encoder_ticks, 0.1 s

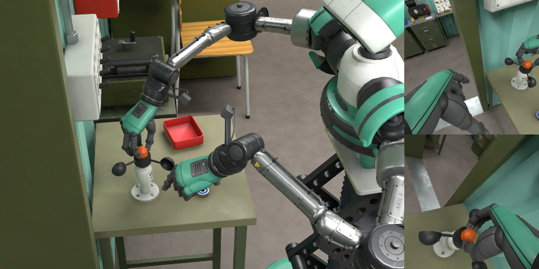R joints 86 43 -87 89 76 -52 13, 586 -108 159, -1 -1 -100, 81 59 -1, 22, tips 16 28 124, 24 66 125, 6 65 125, -10 41 58, -21 41 53. L joints 58 64 -45 123 66 -68 61, 483 151 256, -1 -42 -91, -100 0 1, 72, tips 15 12 123, 15 -106 124, 6 -44 74, -10 -40 67, -21 -39 60. Torso joints 286. Base. Camera 588 1137 1176, -10 -78 -62, -99 14 0
3030,2534,1059,3065,2910,1457,2200,22,16,28,124,24,66,125,6,65,125,-10,41,58,-21,41,53,2708,2777,1533,3449,2804,1279,2744,72,15,12,123,15,-106,124,6,-44,74,-10,-40,67,-21,-39,60,286,0,0,2048

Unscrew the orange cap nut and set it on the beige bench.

2994,2499,1122,2941,3145,1410,1750,7,14,41,121,23,59,123,6,58,123,-10,41,57,-21,42,52,2708,2776,1533,3448,2804,1278,2743,72,15,12,123,15,-106,124,6,-44,74,-10,-40,66,-21,-39,60,286,0,0,2048
